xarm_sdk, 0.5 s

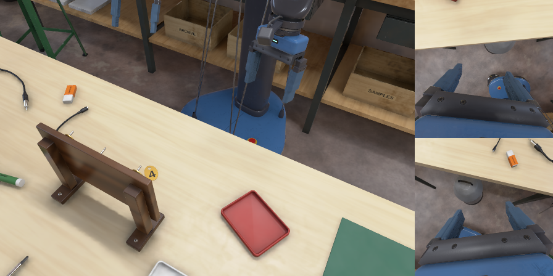R 489 -50 106, 49 20 -85, 53 -84 11, 94. L 469 368 106, 25 5 -97, -9 -99 -7, 94. Base. Camera 979 618 574, -50 -42 -76, -64 77 0
right.set_servo_cartesian([489.4, -50.2, 105.8, 172.9, -31.1, 35.9])
right.set_gripper_position(850)
left.set_servo_cartesian([468.8, 368.0, 106.4, -175.9, -14.0, -6.4])
left.set_gripper_position(850)
base.move(0.0, 0.0, 0.0)

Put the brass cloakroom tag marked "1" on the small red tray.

right.set_servo_cartesian([490.7, -51.0, 109.9, 163.4, -39.8, 46.5])
left.set_servo_cartesian([508.1, 325.0, 116.0, -157.9, -11.5, -54.4])
